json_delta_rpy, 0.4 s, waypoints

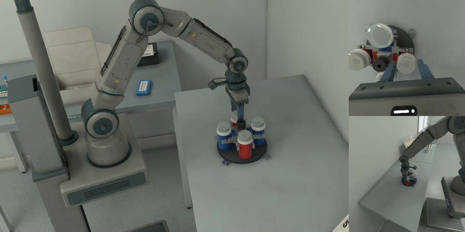R 546 -29 960, 0 0 -100, 5 100 0, 55. Base. Camera 30 -1281 1976, 17 78 -60, 95 -30 -11

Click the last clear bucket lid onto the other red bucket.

{"arm": {"position": {"x": -4.0, "y": -2.2, "z": 38.0}, "rotation": {"roll": 0.0, "pitch": 0.0, "yaw": -1.0}}}
